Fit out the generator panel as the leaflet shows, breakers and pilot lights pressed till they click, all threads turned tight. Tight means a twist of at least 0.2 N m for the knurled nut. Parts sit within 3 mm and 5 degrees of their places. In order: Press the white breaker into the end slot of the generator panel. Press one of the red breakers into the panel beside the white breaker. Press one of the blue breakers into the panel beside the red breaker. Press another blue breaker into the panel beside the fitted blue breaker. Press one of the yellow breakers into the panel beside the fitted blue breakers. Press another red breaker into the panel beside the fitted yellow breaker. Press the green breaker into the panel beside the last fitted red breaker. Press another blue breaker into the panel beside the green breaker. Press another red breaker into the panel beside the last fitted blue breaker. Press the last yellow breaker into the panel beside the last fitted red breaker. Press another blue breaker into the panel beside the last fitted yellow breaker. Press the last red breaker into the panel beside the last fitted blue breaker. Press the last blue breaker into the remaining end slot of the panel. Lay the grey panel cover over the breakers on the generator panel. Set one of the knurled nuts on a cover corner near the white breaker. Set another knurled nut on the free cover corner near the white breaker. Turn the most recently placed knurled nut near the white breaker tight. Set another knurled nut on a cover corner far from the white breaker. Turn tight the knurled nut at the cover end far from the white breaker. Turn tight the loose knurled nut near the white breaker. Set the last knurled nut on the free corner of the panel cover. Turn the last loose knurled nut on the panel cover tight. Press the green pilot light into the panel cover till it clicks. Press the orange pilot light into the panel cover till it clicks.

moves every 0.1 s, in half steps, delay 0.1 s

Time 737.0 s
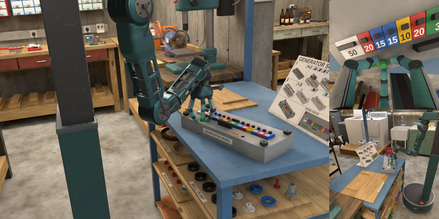C519 R533624567500600500481500402034t500475652i522513652m478513652e487591505

R499448510t500506498i492495497m508496497
R494440550500498500500t500501500i498499499m502499499
R487450593500496502500t500499501i502501501m499501501
R483472627500494502500
R482496641500492500500
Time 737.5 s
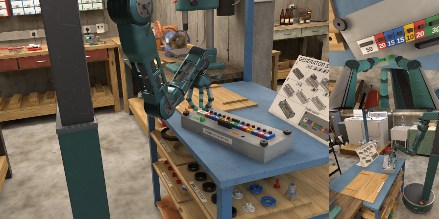C519 R531613580500600500483500401029t500477652i520511652m480511652e494587519

R479508647500492500500
R479508647502492500500
R479510645502492498500
R482516639502492498500
R485532615
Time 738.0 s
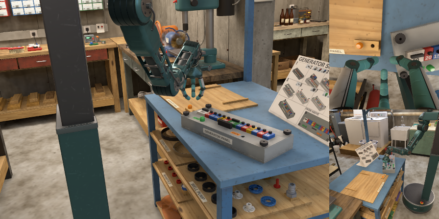C519 R526615618500600498490498400031t500476652i521512652m479512652e498571545

R490548583504496500500
R495552544
R500542514
R500526500
R500512498
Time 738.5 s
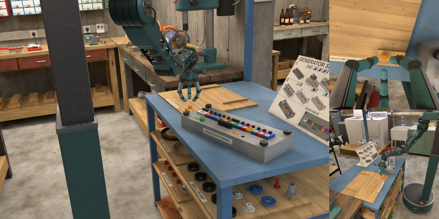C519 R524625633500600499493499400031t500476652i521512652m479512652e499563554

hold
hold
hold
hold
R502510498
